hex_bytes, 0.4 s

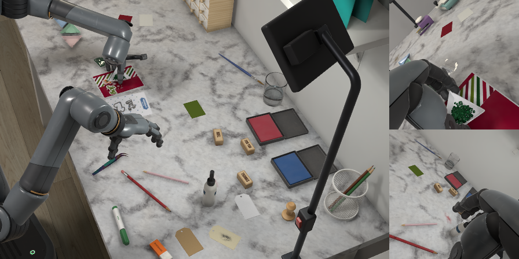R -100 1137 957, 0 100 0, 81 0 59, 96, tips 17 -13 122, 29 106 124, 6 107 125, -18 107 121. L -190 1381 1485, -1 100 1, 23 1 -97, 52, tips 17 -12 124, 27 -80 125, 6 -81 124, -15 -75 121. Camera 2213, 4 74 67, 100 -5 0

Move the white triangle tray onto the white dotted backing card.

7FF7FF8008008008010008008008008008008008008008008008008008057FF7988008008019C6800800800800800800800800800800800800
